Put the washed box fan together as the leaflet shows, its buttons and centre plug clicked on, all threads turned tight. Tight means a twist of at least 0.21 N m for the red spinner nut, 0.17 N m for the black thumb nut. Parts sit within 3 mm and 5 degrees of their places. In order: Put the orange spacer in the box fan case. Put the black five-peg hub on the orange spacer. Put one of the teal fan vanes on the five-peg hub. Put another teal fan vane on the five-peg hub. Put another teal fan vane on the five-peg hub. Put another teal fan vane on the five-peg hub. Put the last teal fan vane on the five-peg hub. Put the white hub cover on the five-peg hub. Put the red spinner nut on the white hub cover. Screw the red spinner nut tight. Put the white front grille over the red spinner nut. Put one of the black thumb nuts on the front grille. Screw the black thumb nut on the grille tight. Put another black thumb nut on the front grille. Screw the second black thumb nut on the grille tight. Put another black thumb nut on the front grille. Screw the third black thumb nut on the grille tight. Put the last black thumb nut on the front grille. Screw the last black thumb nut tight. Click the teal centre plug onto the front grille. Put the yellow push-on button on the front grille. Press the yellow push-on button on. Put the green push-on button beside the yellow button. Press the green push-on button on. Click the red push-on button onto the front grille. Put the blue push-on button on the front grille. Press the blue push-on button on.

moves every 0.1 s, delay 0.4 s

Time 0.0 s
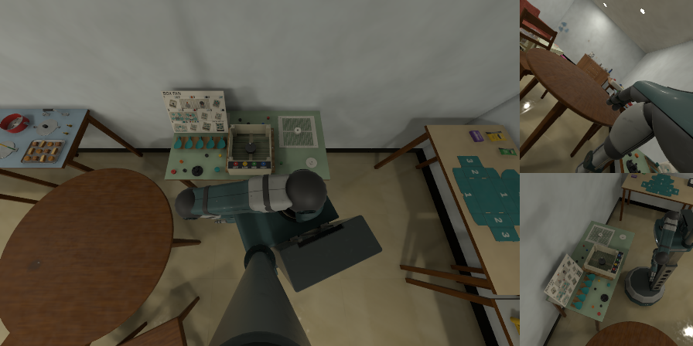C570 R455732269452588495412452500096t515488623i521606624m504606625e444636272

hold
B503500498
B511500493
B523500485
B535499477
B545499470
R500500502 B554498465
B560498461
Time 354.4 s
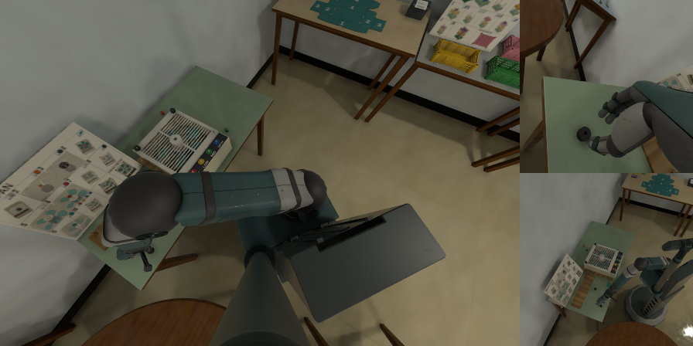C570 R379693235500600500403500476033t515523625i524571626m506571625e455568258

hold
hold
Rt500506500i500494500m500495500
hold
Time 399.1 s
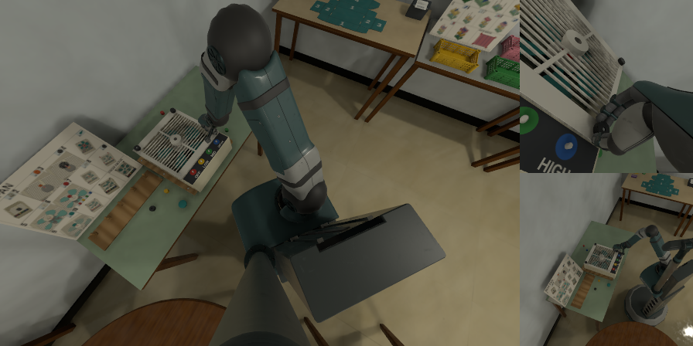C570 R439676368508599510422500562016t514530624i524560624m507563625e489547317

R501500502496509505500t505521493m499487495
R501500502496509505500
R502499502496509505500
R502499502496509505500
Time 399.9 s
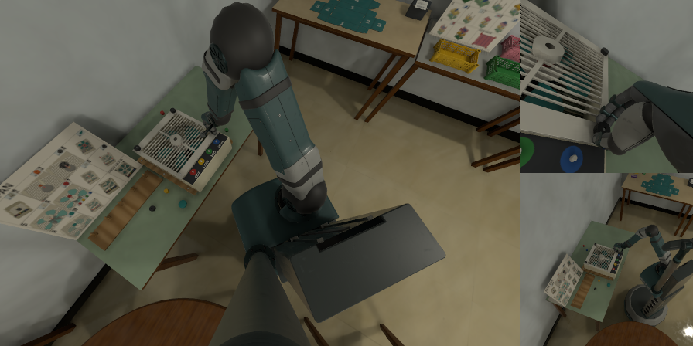C570 R439676368495600497440500580015t513531624i524558624m506563625e489547317

R502500501
hold
R501500501500501500500
hold
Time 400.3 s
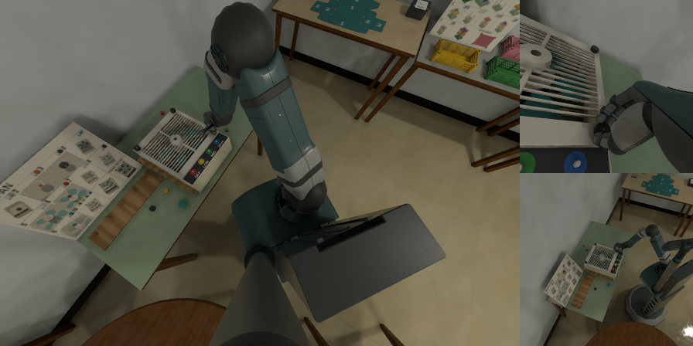C570 R439676368487599493451500587014t513530624i524557624m506563625e490547318

Rt509522492
Rt504512497i499498500m500493498
Rt499500500i500499500m500499500
Rt500498500i500502500m500502500
Rt500496500i500504500m500504500
Rt501491500i501513500m500511500
R501501500t502490500i500515501m500512500
R501501500500500500500t502494500i500511501m499511500
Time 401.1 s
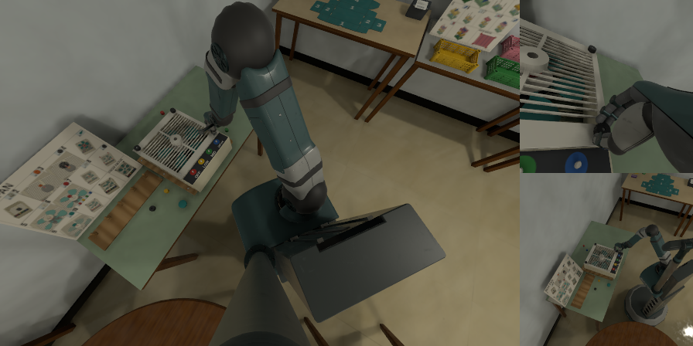C570 R439676368486599492452500588016t512530624i524558625m507563625e490547318

Rm499508500
R500500500t501501500
Rm500502500
R499499500501497498500m501497500
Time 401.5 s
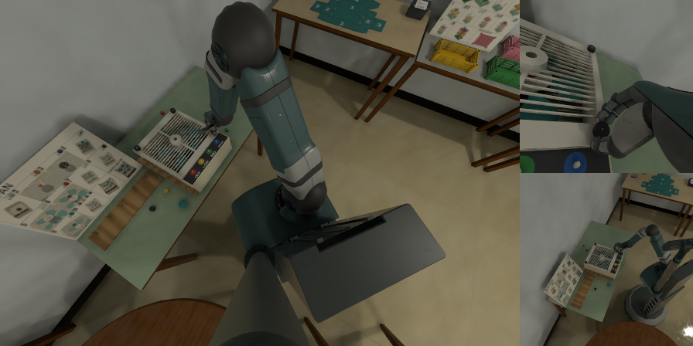C570 R439676369486599492452500588034t513521624i524569625m507572625e490547318

R499499499503492495500m501495500
R499499499505487493500m500495500
R498499499506485491500
R498500498506484491500
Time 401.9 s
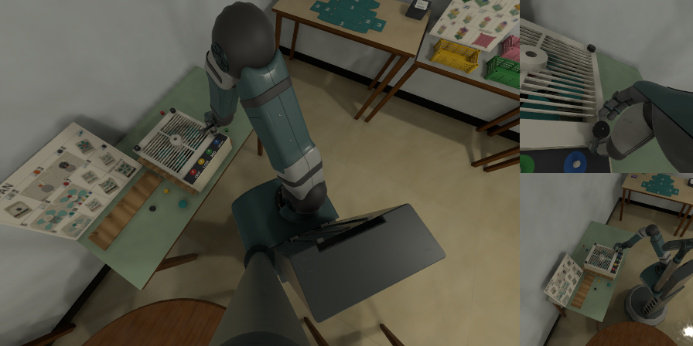C570 R439676369486599492452500588041t514520624i524573625m506579625e490547318

R498500498507484492500
R499500498508484493500
R499500498508484493500
R499501497509484493500
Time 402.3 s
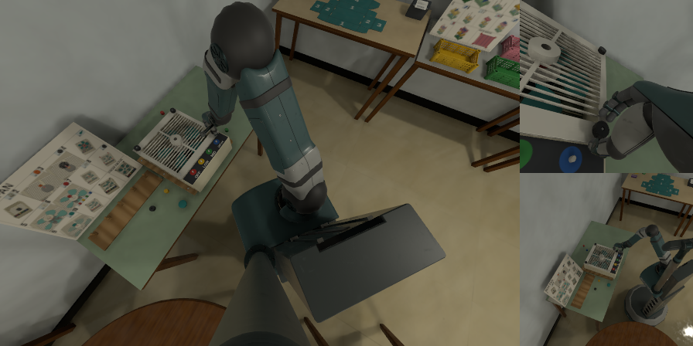C570 R439676368496600497439500579039t515520624i524573625m506574625e490546317

R499501497509484494500
R500501498509486494500
R500502498508487495500
R500502498506491497500
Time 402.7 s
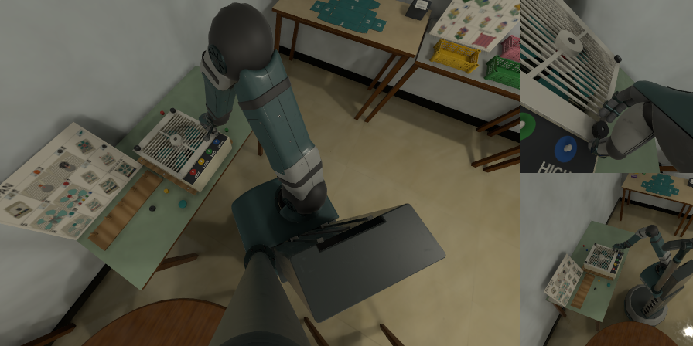C570 R439676368507599509422500563038t515520624i524573625m506574625e489546316

R500501498503496498500
Ri500498499
R501501499500500500500
Rt500504500i500499500m500496500
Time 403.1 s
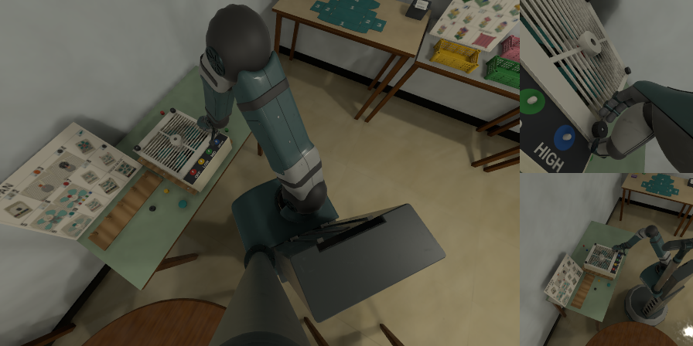C570 R439676368512596525411500545039t515520624i524575626m506574625e488547316

Ri500501500
Rt500504500m500496500
R500501500t500504500m500496500
Rm500496500
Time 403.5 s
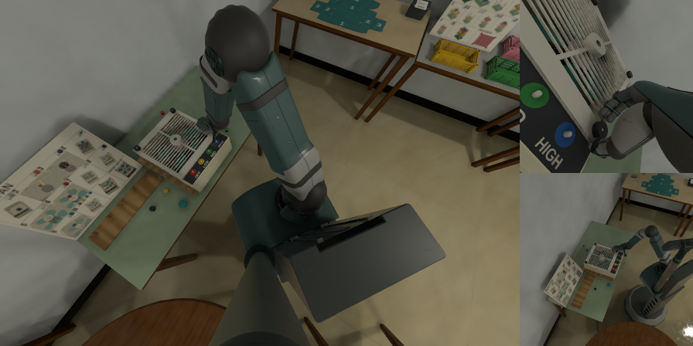C570 R439676368512595528409500541039t515520624i524575625m506574625e488547316

Rt500503500m500496500
Rt500503500m500496500
Rt500503500m500496500
Rt500503500m500496500
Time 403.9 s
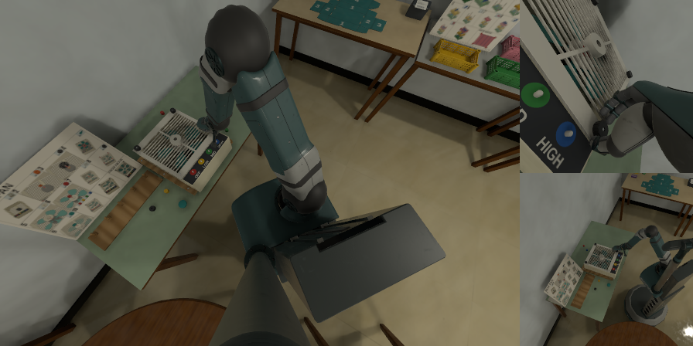C570 R439676368512595528409500541033t515525624i523576625m506569625e488547316

Ri500499500m500499499
Rt501510497i500495500m500496498
Rt502518494i500491499m500492496
Rt502520493i500489498m500490496
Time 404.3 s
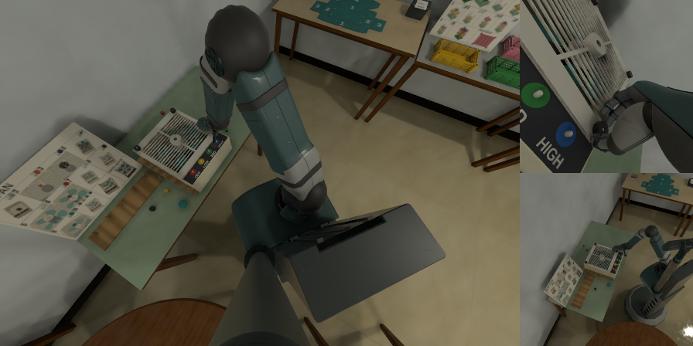C570 R439676368512595528409500541027t515528624i523576625m506564626e488547316

Rt502520493i499488498
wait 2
R500500501497503500500
R500500501495506502500
R500500502494508503500
R501500502494509503500
R501500502494509503500
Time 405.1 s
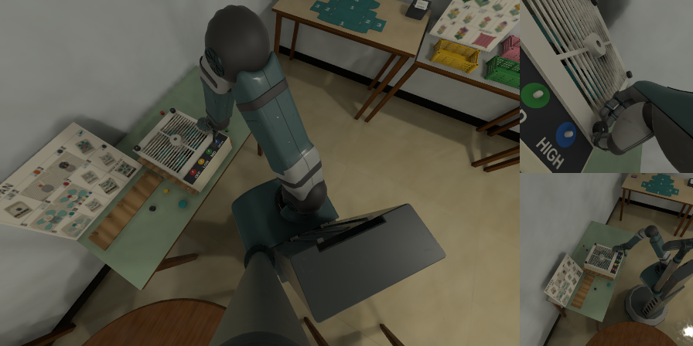C570 R439676368512595528409499542025t515530624i523576625m506563625e488547316

R501500502494509503500
R501500502494509503500
R501500502495509504500
R501499502495509504500t506520493i499491498
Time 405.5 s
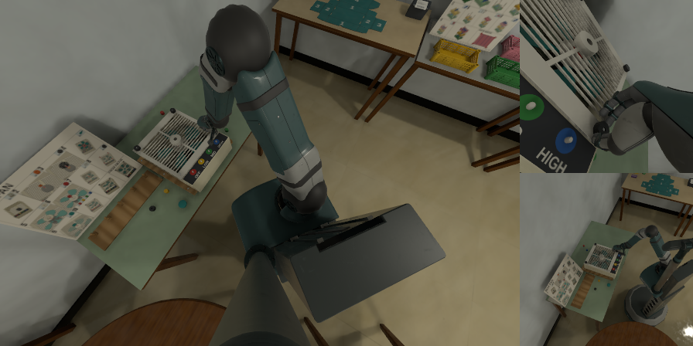C570 R439677368510598518415500552024t514530624i523574625m506563624e488547316

R501500502495509504500
R501500502495509504500t505516495i499493498m499492497
R501500503496509504500t503516495i500498500m499490497
R501500503496509504500t503517494m499489496
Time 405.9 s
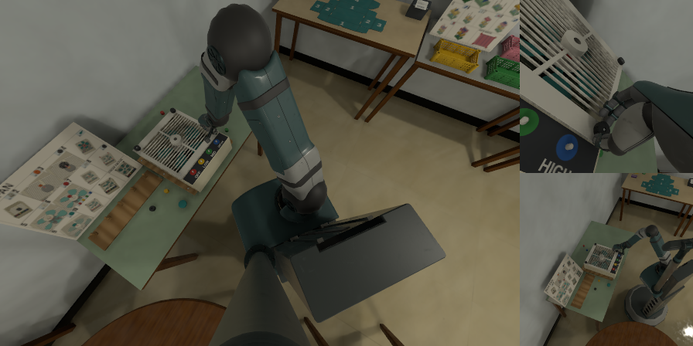C570 R439676368507599509422500563023t512530624i523573625m506563624e488547317

R501500502496509505500t503518494i500498500m500488496
R500500502496509505500t503519494
R501500502496509505500i500498500
R501500502497509505500m499487496
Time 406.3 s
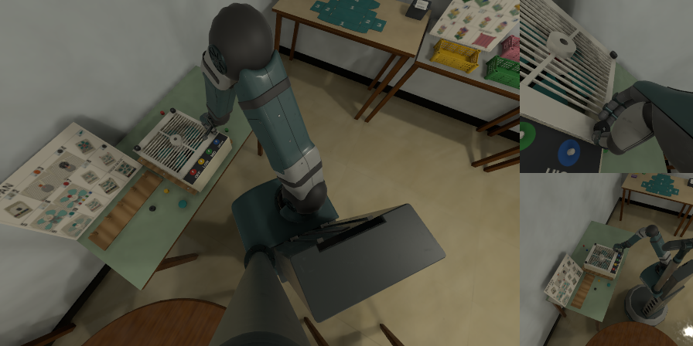C570 R439676368502600502431500572018t516532623i523566624m506563625e489547317

R501500502497508505500i500499500
hold
R500501502499502501500
hold
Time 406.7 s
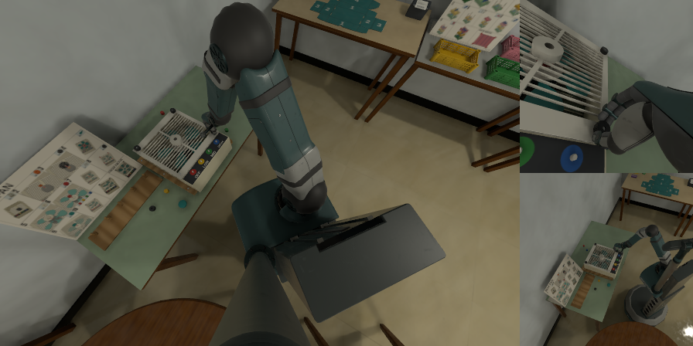C570 R439676368495600496441500581017t515532623i523564624m507564625e489547318

hold
R500501501t504516495m499490496
Rt501505499m499497499
Rt500499500i500501500m500501500
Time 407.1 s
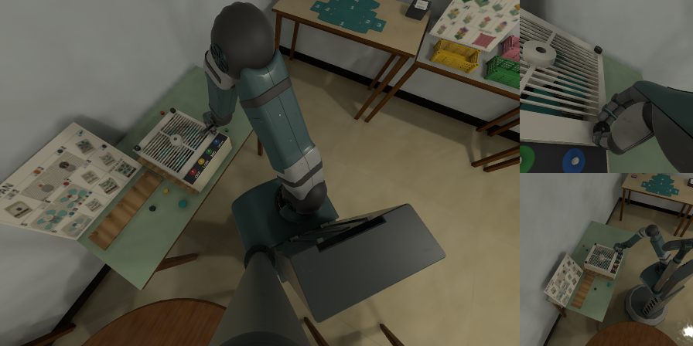C570 R439676368491599494446500584017t514531624i523563623m507563626e490547318

Rt500497500i500504500m500503500
Rt501496500i500506501m500505500
Rt501491500i501508501m500512500
Rt501491500m500512500
Rt501494500i501504501m499511500
Rt501498500m499507500
hold
R500500500500499499500i500501500m500501500
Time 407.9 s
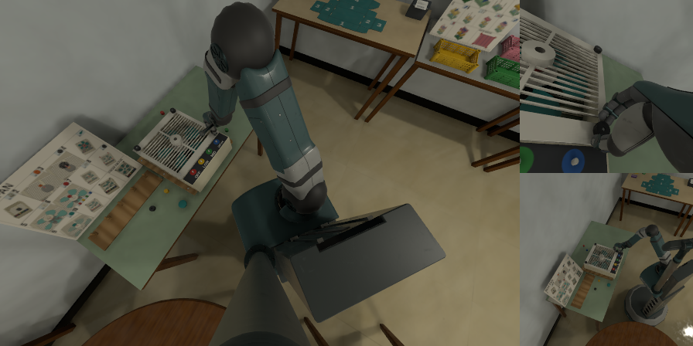C570 R439676368491599494446500584028t514525624i523569624m507568625e490547318

R500499500502495497500m500499500
R499499499504491495500m500497500
R499499499505488493500m500496500
R499500498506486492500m500496500
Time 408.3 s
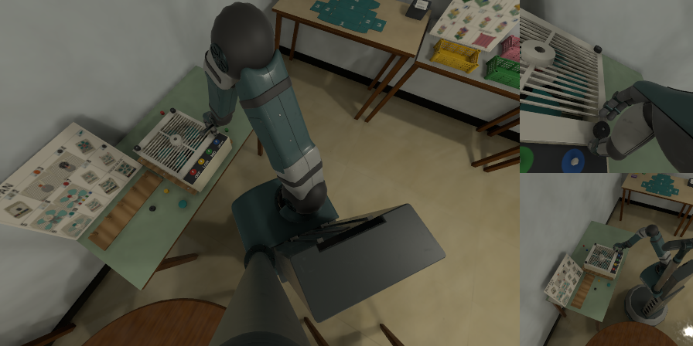C570 R439676368491599494446500584041t515520624i524573625m506579625e490547318

R498500498507486493500
R498500498507486493500
R499500498507486493500
R499500498508486494500
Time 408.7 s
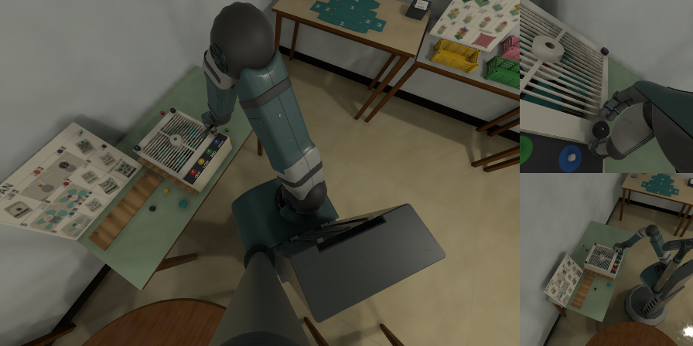C570 R439676368498600498437500577040t515520624i524574625m506577625e489546317

R500501498509486494500
R500501498508487495500
R500502497508488495500
R500502497507490496500
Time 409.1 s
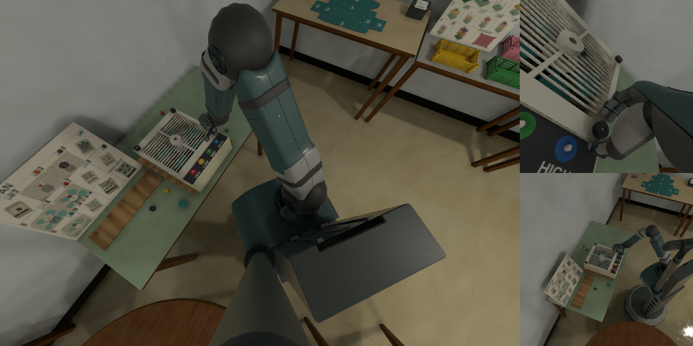C570 R439676368508599509422500562039t515520624i524574625m506574625e489546316

R500501498504494498500i500498500
hold
hold
Rt500504500i501500500m500496500
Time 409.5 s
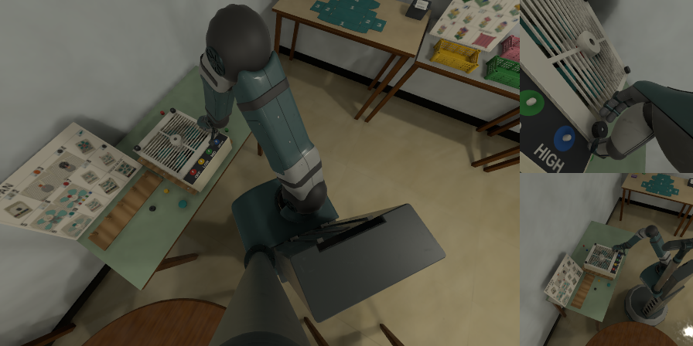C570 R439676368512596524411500546040t515520624i524575625m506574625e488547316

hold
Rt500504500
Rt500504500m500496500
hold
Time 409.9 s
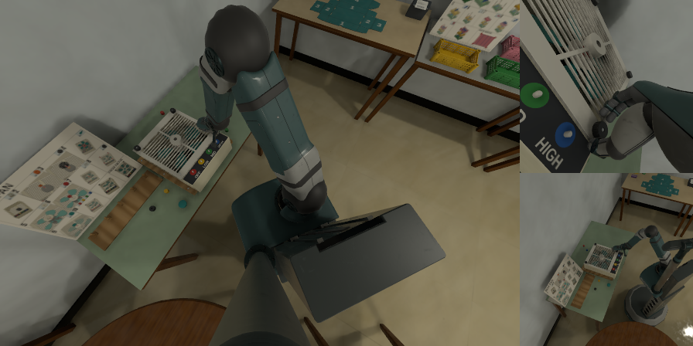C570 R439676368512595528409500541040t515520624i523575625m506574625e488547316

Rt500503500m500496500
Rt500503500m500496500
Rt500503500m500496500
Rt500503500m500496500
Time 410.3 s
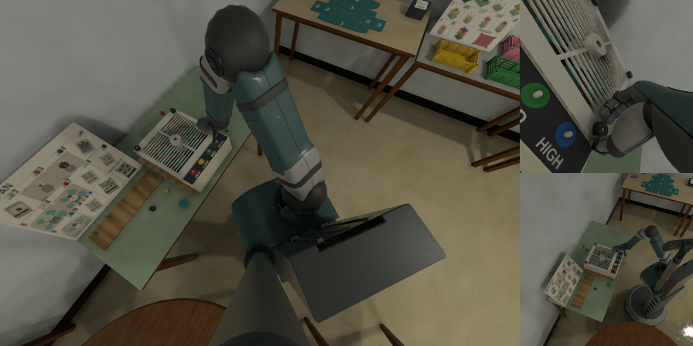C570 R439676368512595528409500541032t515525624i524576625m506569625e488547316

Rt500499500m500496500
Rt500504499i500497500m500499500
Rt501515496i499492499m500494498
R501501500t502526491i499487497m500490495
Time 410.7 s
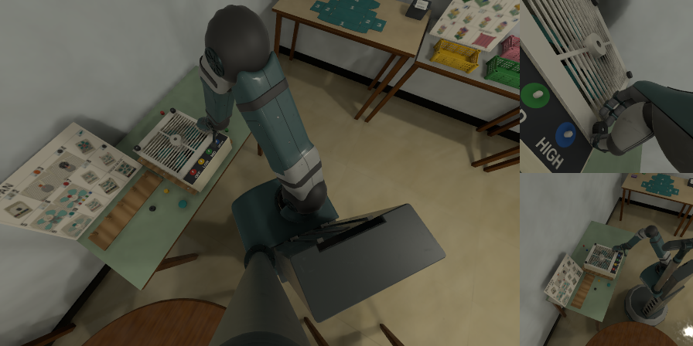C570 R439676368512595528409500541027t515528624i524576625m506564625e488547316

Rt503527490i499485497m500488494
Ri499484496m499488494
hold
Rm499488495
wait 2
R500501501497503501500
R500501501495507502500
R501501502494508502500
R501500502494508503500
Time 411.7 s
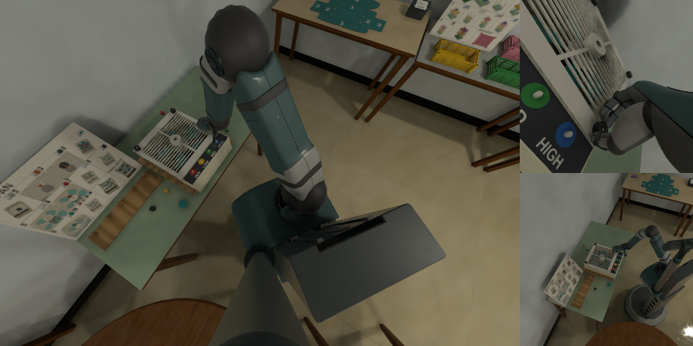C570 R439676368512595528409499541024t515530624i524576625m506563625e488547316

R501500502494509503500
R501500502494509503500
R501500502494509503500t504523492i498486498m500489496
R501500502495509504500t503517495i498489499m500492497
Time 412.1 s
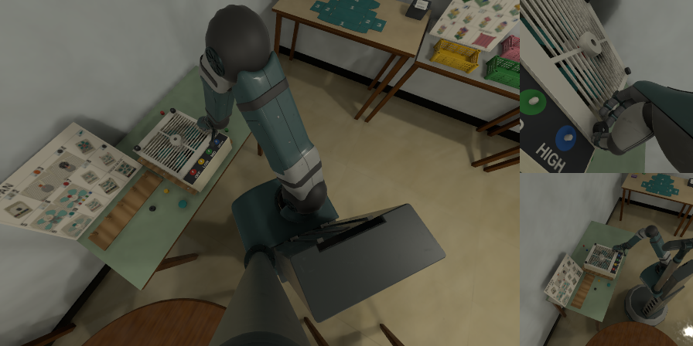C570 R439676368511597522412499548024t515530624i525575625m506563625e488547316

R501500502495509504500t502519494i498489498m500490496
R502500502495509504500t503522492i498488497m499489495
R502501502495509504500t503525490i498487496m499488494
R501500502496509504500t503524491i499493498
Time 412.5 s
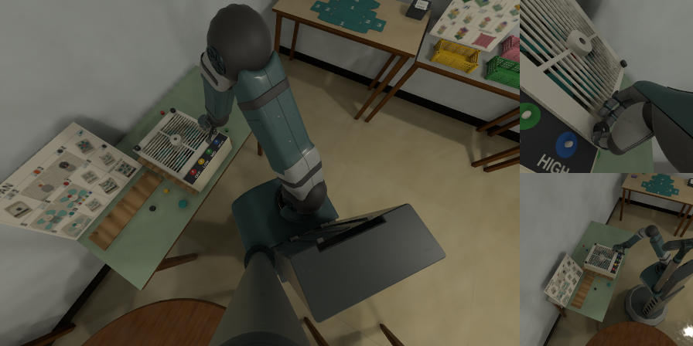C570 R439676368509599512419500559022t515531624i525573625m506563625e489546316

R500500503496509505500t503525491i499496499m500484494
R500500503496509505500
R501500503496509505500
R501500503496509505500t505525490
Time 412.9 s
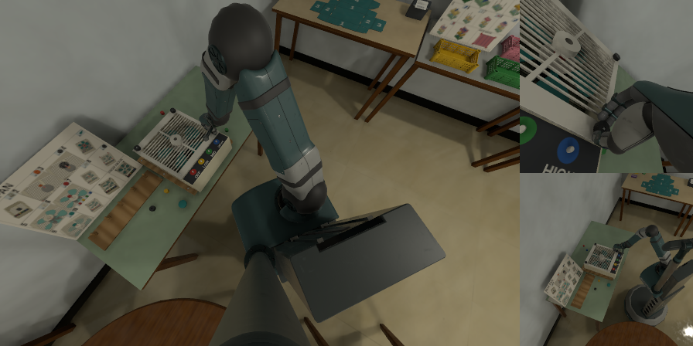C570 R439676368504600504427500569015t515532623i523562623m506564625e489547317

R501500502496509505500
R501501502497508504500
R501501502498505503500
hold
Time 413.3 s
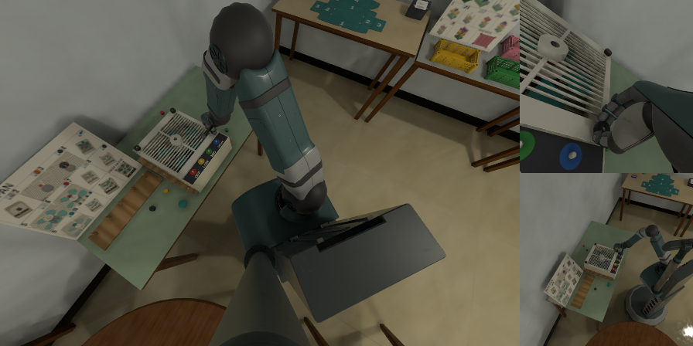C570 R439676368497600498437500578015t514532624i522561623m507564625e489547317

hold
Rt505520493i500499500m498487495
Rt502507499m499495499
Rt500499500i500501500m500501500
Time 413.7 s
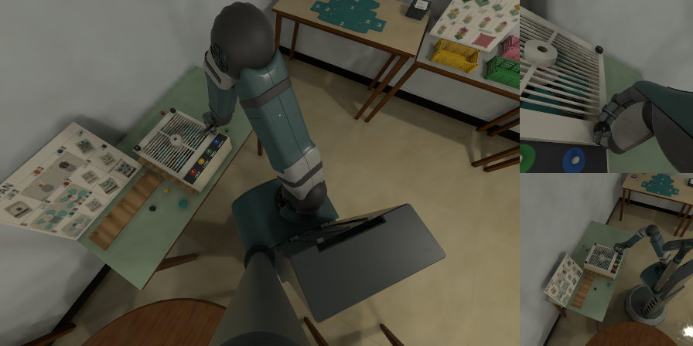C570 R439676368491599494445500584015t513532624i522561623m508564625e490547318

Rt500497500i500503500m501503500
Rt500496499i500505500m501505500
Rt501489500i500512502m500511500
Rt502490500i501510502m499511500
Rt502494501i501505502m499510501
Ri501501501m498507501
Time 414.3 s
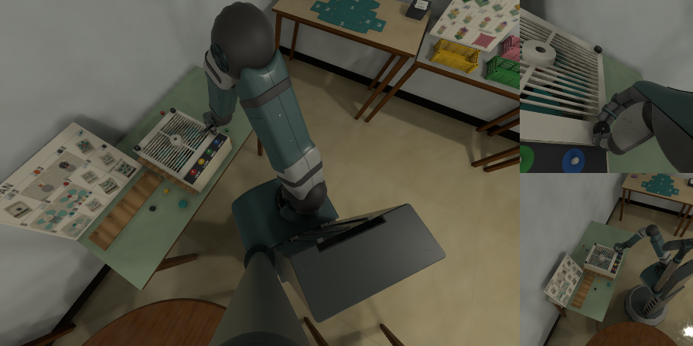C570 R439676368491599494446500584020t513529624i523563623m508565625e490547318

hold
Rm499502501
hold
Rm500499501
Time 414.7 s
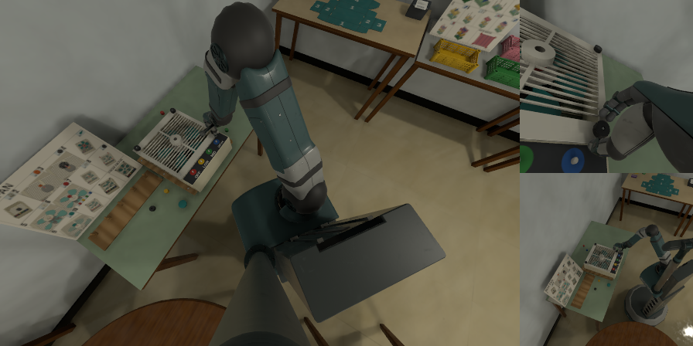C570 R439676368491599494446500584040t515519624i524573625m507576625e490547318

hold
Ri500501500m500498500
R499500499m500498500
R494494492500498500500m500497500
R487487483500495500500t500503500i500497500m501495500
R478485472500491499500t501506499m501498499
R471487464500488499500t501513498i499493499m500496499
R467489459501486499500t500501500i500499500m500498500
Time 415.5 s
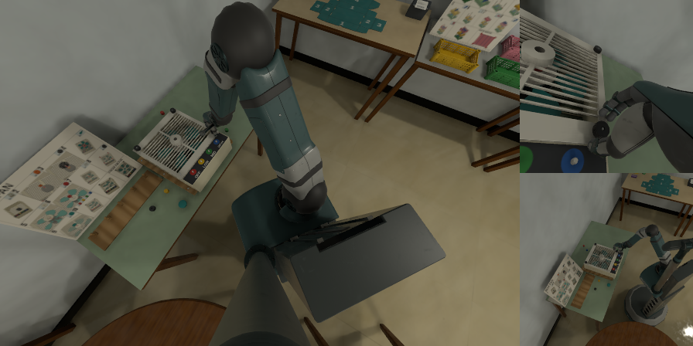C570 R439676368491599494446500584040t515520625i524574626m506576626e490547318

R465490456501485499500i500501500
R465491454501485499500
R465492454501486499500t500497500
R464495454501486499500
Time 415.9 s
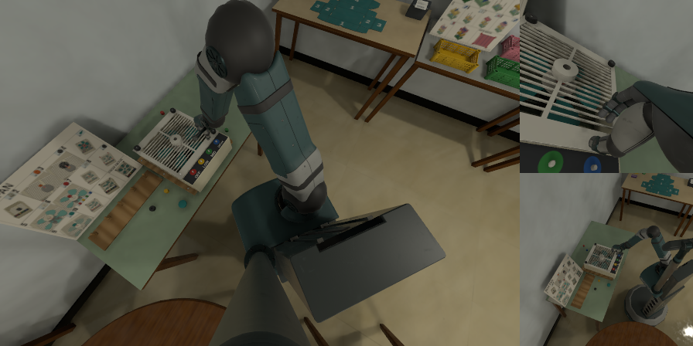C570 R431671358493600494436500577030t516526624i524570625m506572625e489543311

R464498454501485500500
R464503454501485499500
R465507454501486499500
R466511455501486500500
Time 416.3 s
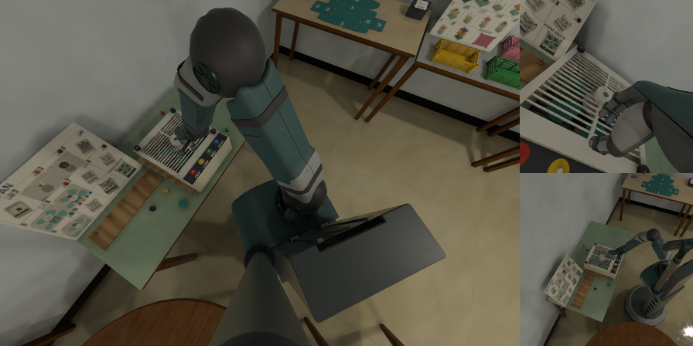C570 R417667340496600495421500562032t515523624i524571625m506571625e485541302

R467515455501487500500
R467519456501487500500
R467521457501488500500
R468521457501488500500
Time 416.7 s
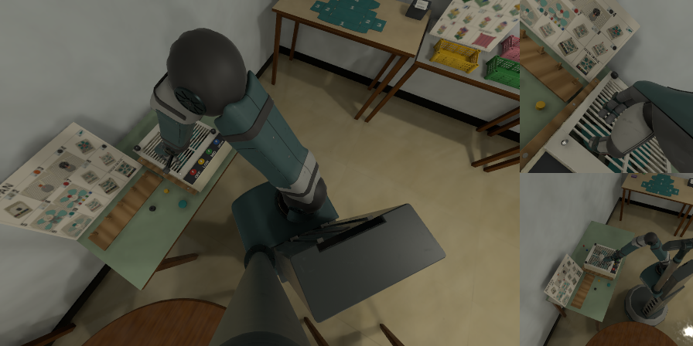C570 R403668322498600496410500543033t515523624i524571625m506571625e479543295

R469521458501489500500
R470521459501490501500
R471520461501491501500
R477516468501493501500
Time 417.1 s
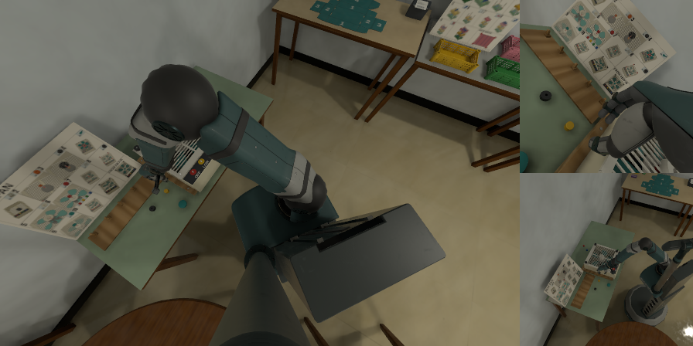C570 R389675304500600498403500525033t515523624i524571625m506571625e468551290

R484511477500495500500
R492505487
R497501495
R500500499500500501500
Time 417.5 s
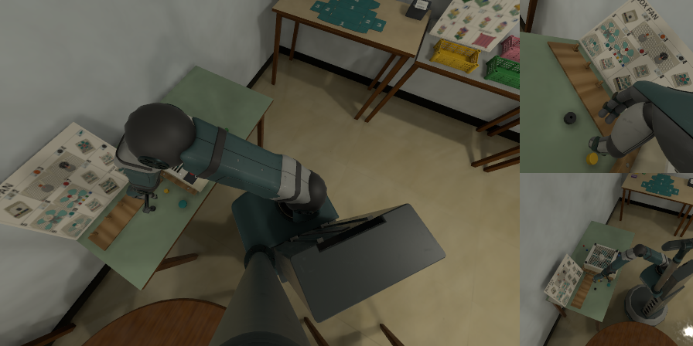C570 R377684287500600500401500510033t515523624i524571625m506571625e458561283

R500500500
hold
R500502500
R496514499
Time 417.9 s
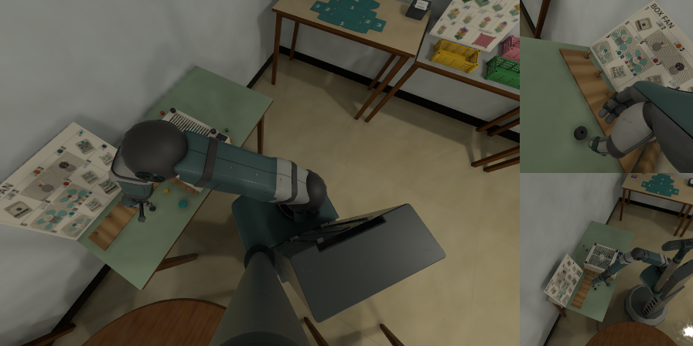C570 R372687281500600500400501506033t515523624i524571625m506571625e455565280

R493528499
R493536499
R495535500
R497527500
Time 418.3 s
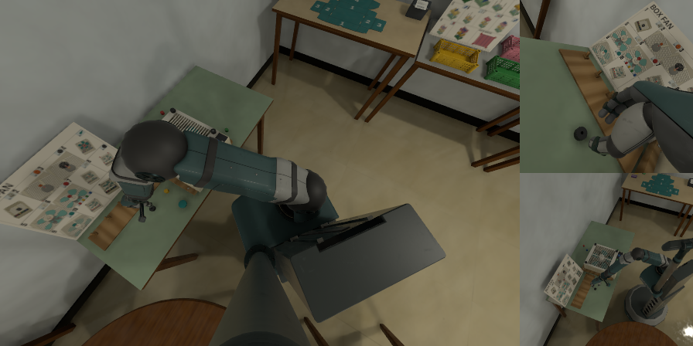C570 R372687281500600500400500506033t515523624i524571625m506571625e455565280

R499518500
R500509500
R501503500
hold
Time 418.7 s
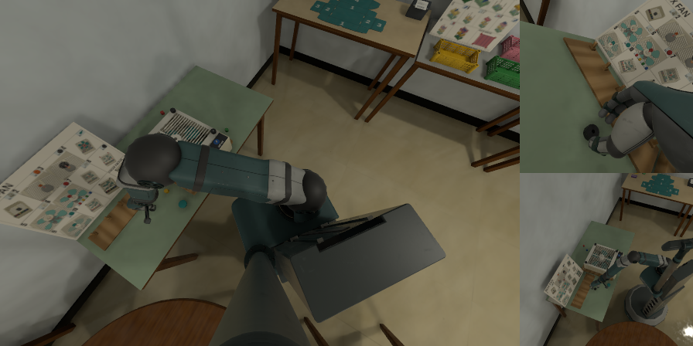C570 R369701280500600500400500506033t515523624i524571625m506571625e449576280

R500500500t500505500i500495500m500495500
hold
Ri500495500m500495500
Rt500504500i500495500m500495500
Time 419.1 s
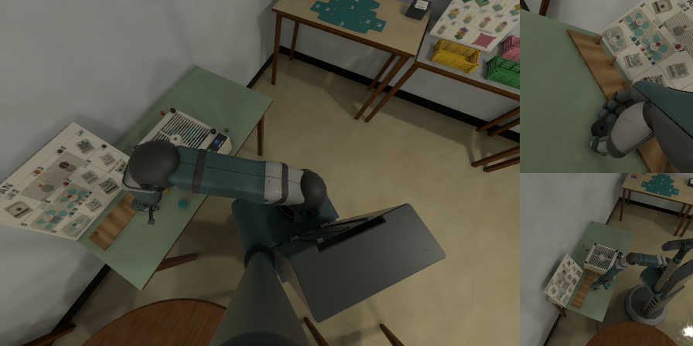C570 R369706280500600500400500506033t515523624i524571625m506571625e447580280

Rt500504500i500495500m500495500
Rt500504500i500495500m500495500
Rt499500500i500494500m500499500
Rt500501500i500498500m500499500
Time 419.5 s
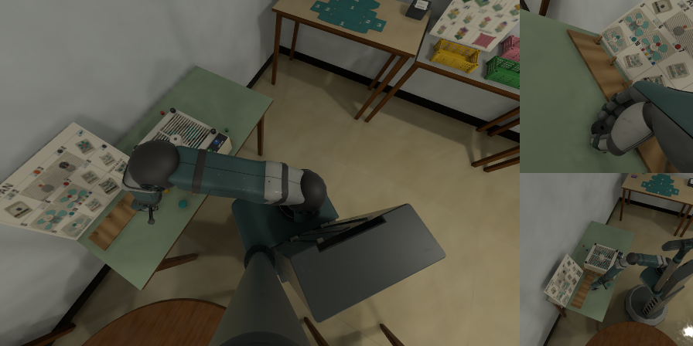C570 R369706280500600500400500506024t515527624i524566625m506566625e447580280

Rt500507498i499497499m500496498
Rt501513496i499496498m500494497
R500499500t501512497i499497498m500495498
R500492500t501512497i499496498m499495498
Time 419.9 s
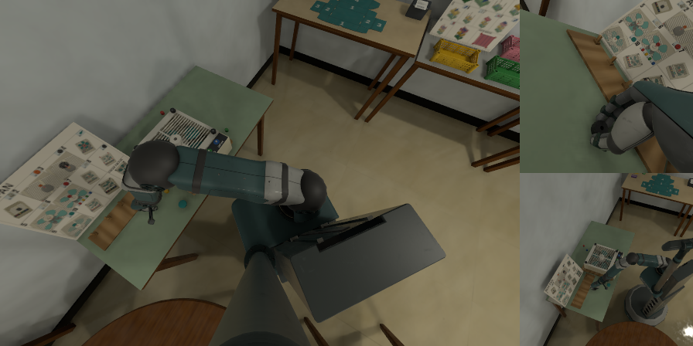C570 R369706280500600500400500506019t515527625i524561626m506562626e447580280

R500485500m499494498
R501482500i499495499
R501484500
R500490500
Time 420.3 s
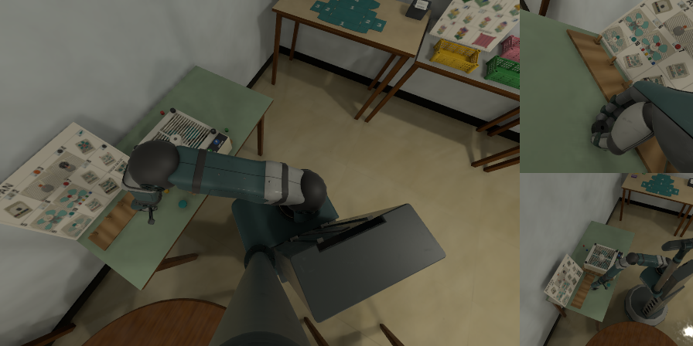C570 R369705280500600500400500506017t515529624i524561625m507562625e447580280

hold
hold
hold
R509493507500501500500
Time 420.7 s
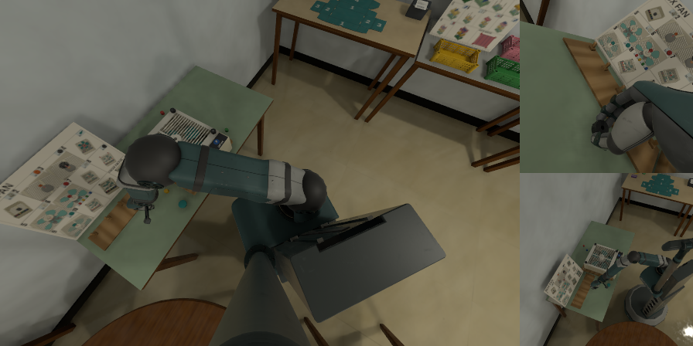C570 R369699280500600500400500506017t515529624i523561625m506562625e449575280

R518485515500503500500
R527477523500504500500
R533473528500506500500
R536470531500507499500
R538470532500507499500t501513497i499494498m500493497
